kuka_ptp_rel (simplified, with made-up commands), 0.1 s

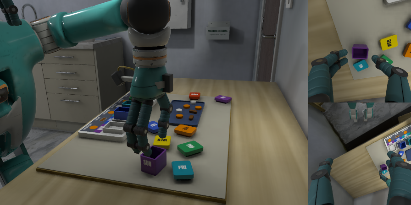R joints 153 54 -77 99 131 -101 -6, 370 -36 307, 0 0 -100, 0 100 0, 126, tips 0 -75 146, 12 74 147, -12 74 147. L joints 121 55 -85 75 -77 88 147, 608 165 76, 0 0 -100, -20 98 0, 57, tips 0 38 145, 12 -37 147, -12 -36 147. Torso joints 385. Base. Camera 923 -162 310, -65 69 -33, 73 68 -3

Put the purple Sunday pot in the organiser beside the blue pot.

L: PTP_REL {A1 -0.68, A2 -0.02, A3 -0.14, A4 0.07, A5 -0.36, A6 -0.66, A7 -0.10}
L: GRIP(57.9)
